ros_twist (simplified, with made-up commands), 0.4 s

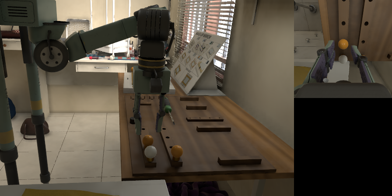R 546 -301 90, 0 0 -100, 100 6 0, 40. Base. Camera 493 -881 366, 7 94 -33, 100 -6 5

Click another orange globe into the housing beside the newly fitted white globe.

twist: {linear: {x: 0.003, y: 0.000, z: -0.087}, angular: {x: 0.00, y: 0.00, z: 0.00}}
gripper: {position: 0.040}
cmd_vel: {linear: {x: 0.000, y: 0.000}, angular: {z: 0.000}}
